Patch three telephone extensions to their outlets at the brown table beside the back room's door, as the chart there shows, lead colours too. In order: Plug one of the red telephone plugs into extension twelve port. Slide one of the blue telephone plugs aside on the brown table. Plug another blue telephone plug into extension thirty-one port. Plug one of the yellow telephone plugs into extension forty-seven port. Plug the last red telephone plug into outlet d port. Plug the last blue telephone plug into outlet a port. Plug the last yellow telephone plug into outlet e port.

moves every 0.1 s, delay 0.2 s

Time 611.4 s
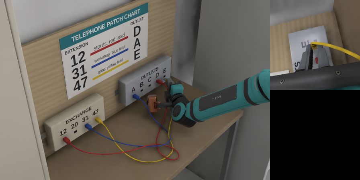C535 R540716573480500598500600500012

R505498506
R504498506
R502498506
R500499505
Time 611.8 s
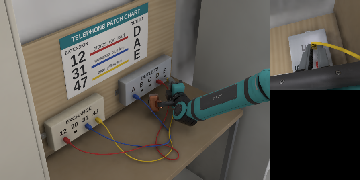C535 R541716574480500598500600500012

R499499505
R497499505
R496499505
R495499505
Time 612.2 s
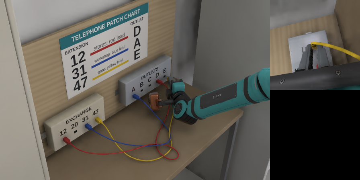C535 R542716576480500598500600500012

R495499504
R495499505
R495499505
R495499506
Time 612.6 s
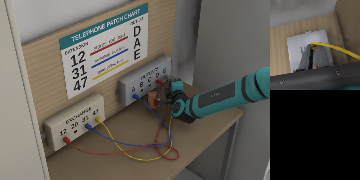C535 R540716578480500598500600500012

R495499506
R494499507
R494499507
R494499507
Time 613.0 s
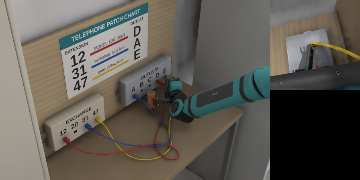C535 R539716579481500598500600500012

R501499500
R501499500500499500500
hold
hold
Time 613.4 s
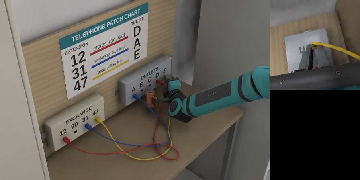C535 R538716579481500598500600500012

hold
hold
R501498500
R502498499
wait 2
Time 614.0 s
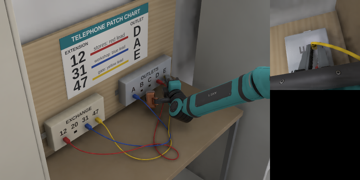C535 R538716579481500598500600500012

R502498499500500500516
hold
hold
hold
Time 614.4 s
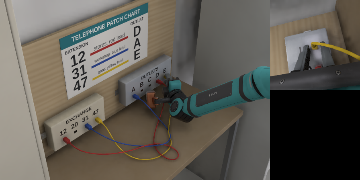C535 R539716579480500598500600500028

R501498498
R503496488500500501500
R507490477500501502513
R513477468499502506500
R519464466499504510540
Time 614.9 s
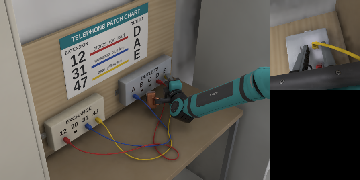C535 R539716578480500598500600500029

R524450469497506515540
R526444475496507518540
R524447481492508520523
R520455485489508520509
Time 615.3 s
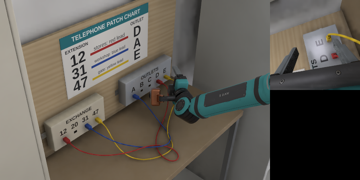C535 R546702566486500599485599498101

R516462486487507520500
R513464485487506520500
R511468484487504519500
R510472484488503517500
